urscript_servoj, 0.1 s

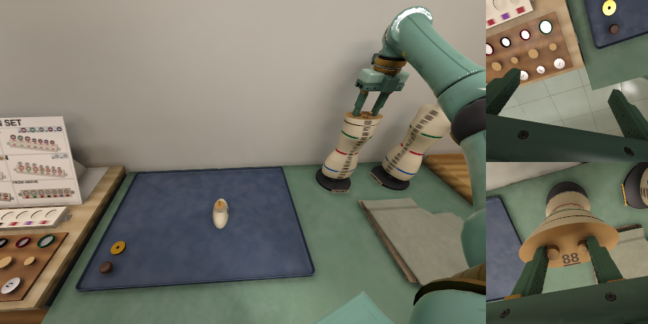R joints 98 64 -65 54 131 -143 -116, 482 -601 317, 1 0 -100, -35 -94 -1, 49. L joints 108 57 -86 83 142 -131 23, 518 387 316, 0 0 -100, -78 -62 0, 110. Torso joints 336. Base. Camera 144 -33 580, 69 -29 -67, -39 -92 0
servoj([1.7022, 1.1218, -1.1258, 0.9393, 2.2864, -2.5037, -2.0233]) # right
rq_move(142) # right
servoj([1.8765, 0.9894, -1.4948, 1.4428, 2.4782, -2.2848, 0.3970]) # left
rq_move(0) # left
set_torso([0.336])
set_base([0.000, 0.000, 0.0000])

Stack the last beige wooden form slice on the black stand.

servoj([1.6874, 1.1223, -1.1189, 0.9402, 2.2734, -2.4864, -2.0359]) # right
rq_move(156) # right
servoj([1.8761, 0.9887, -1.4947, 1.4418, 2.4778, -2.2847, 0.3966]) # left
set_base([0.000, 0.000, -0.0005])
